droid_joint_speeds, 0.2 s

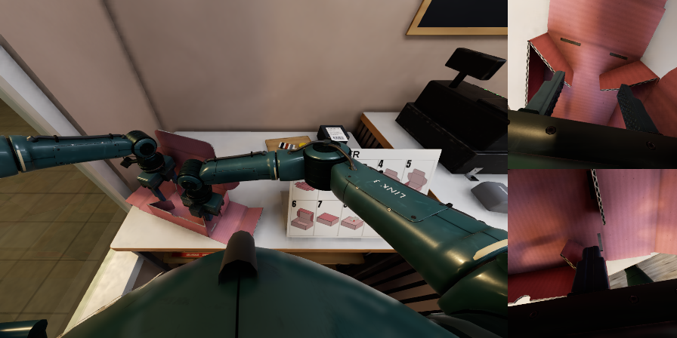R joints 73 -8 -100 73 76 -78 106, 385 126 59, 0 1 -100, -37 -93 -1, 0. L joints 92 46 -118 89 91 -63 -69, 492 278 80, 2 0 -100, 93 -36 1, 69. Torso joints 447. Base. Head -4 47. Camera 107 -6 575, 68 -4 -73, -6 -100 0

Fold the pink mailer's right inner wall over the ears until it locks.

[0.33, 0.45, 0.08, 0.71, 0.20, -0.15, 0.19, 1.00, 0.00, 0.00, 0.00, 0.00, 0.00, 0.00, 0.00, 0.38, 0.001, 0.000, 0.000, 0.00, 0.00, 0.00]
